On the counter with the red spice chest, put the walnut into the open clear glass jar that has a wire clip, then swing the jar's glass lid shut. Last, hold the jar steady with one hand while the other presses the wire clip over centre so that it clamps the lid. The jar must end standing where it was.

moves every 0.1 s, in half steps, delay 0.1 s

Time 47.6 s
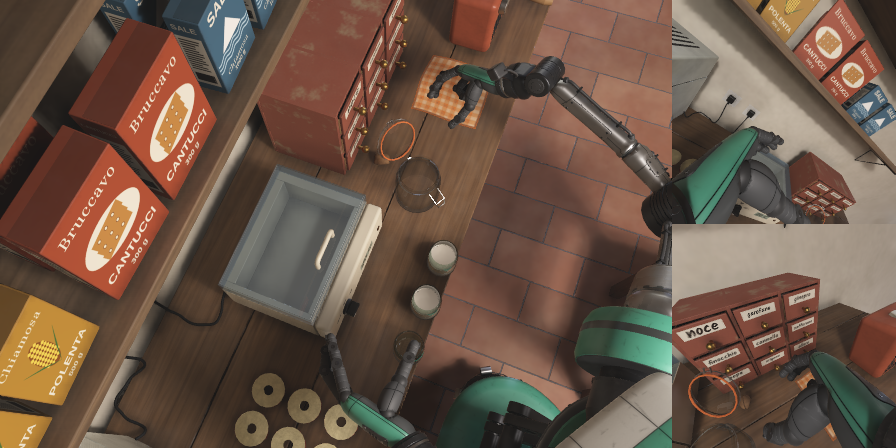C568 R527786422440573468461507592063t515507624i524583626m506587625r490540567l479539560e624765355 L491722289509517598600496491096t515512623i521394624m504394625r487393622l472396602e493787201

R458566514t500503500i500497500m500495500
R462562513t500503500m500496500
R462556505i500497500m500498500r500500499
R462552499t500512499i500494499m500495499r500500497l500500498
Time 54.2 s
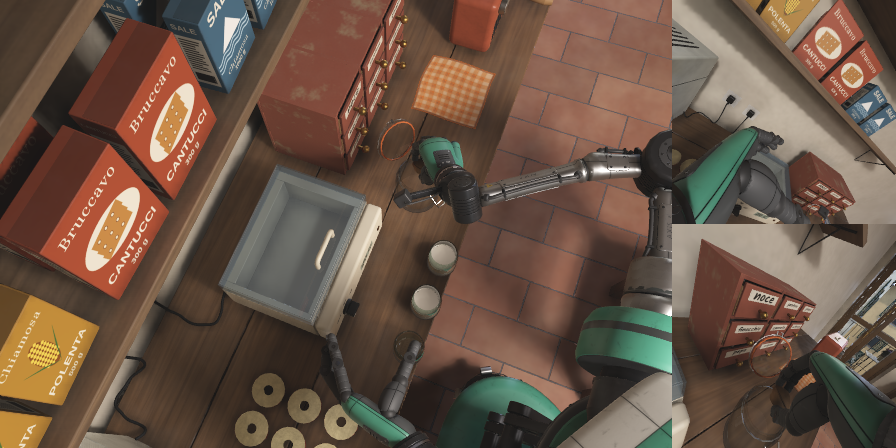C568 R515788390482596522489476596023t515527624i524566626m506565625r490543556l478542551e611740363 L491722289509517598600496491096t515512623i521394624m504394625r487393622l472396602e493787201

R495538507
R497534504
R500522500t501507499i499495499m500497500
Rt501500500i500499500m500499500
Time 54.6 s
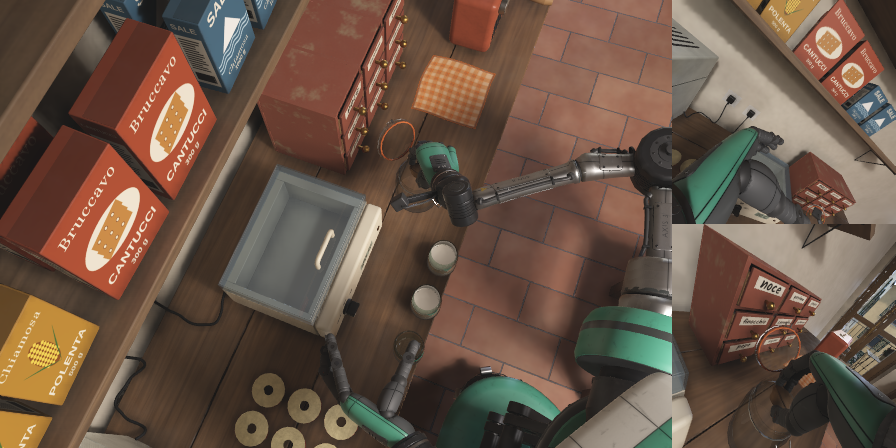C568 R514795391482596522489476597024t515527624i524566626m506565625r490543556l478542551e609739363 L491722289509517598600496491096t515512623i521394624m504394625r487393622l472396602e493787201

R500500500t500499500i500501500m500501500
Rt500499500i500502500m500502500
Rt500499500i500503500m500503500
Rt500498500i500503500m500503500
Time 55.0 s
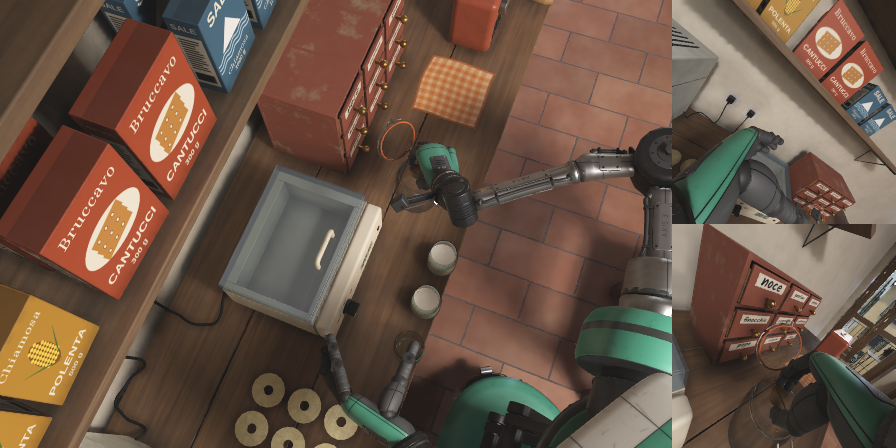C568 R514796391482596522489476597028t515525625i524568626m506567625r490543556l478542551e609739363 L491722289509517598600496491096t515512623i521394624m504394625r487393622l472396602e493787201

Rt500497500i500503500r500498502l500499502
Rt500498500m500502500r500499504l500499503
Rr500498507l501498505
Rl501499503
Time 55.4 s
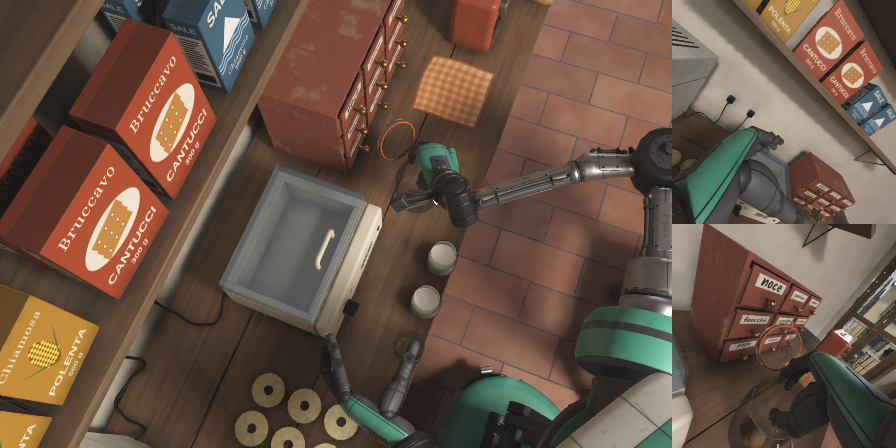C568 R514796391482596522489476596033t515523625i524571626m506570625r490542559l478541554e609739363 L491722289509517598600496491096t515512623i521394624m504394625r487393622l472396602e493787201

Rr500500503l500500503
Rr500500502l500500502
Rr500500502
Rl501500501
Rr500500502l501500501
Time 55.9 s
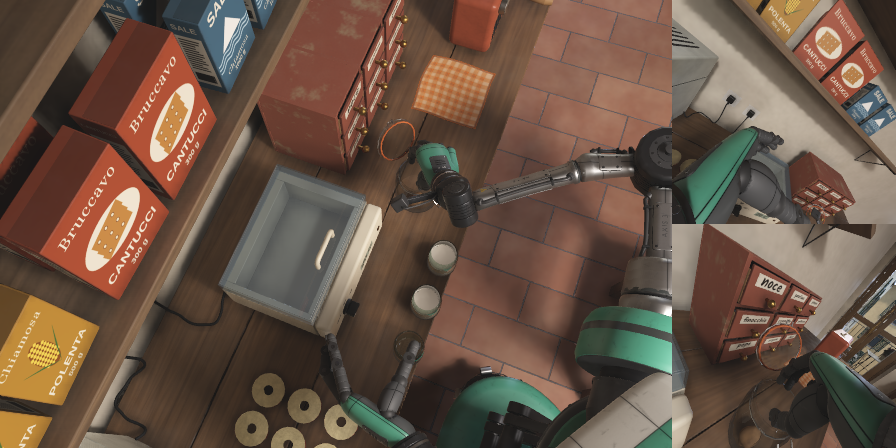C568 R514796391482596522489476596033t515523625i524572626m506571625r490541565l478540558e609739363 L491722289509517598600496491096t515512623i521394624m504394625r487393622l472396602e493787201

Rr500499501
Rr500499501l500499501
Re497494499
Re497484499 Le501500497
Re496476497
Re495474498
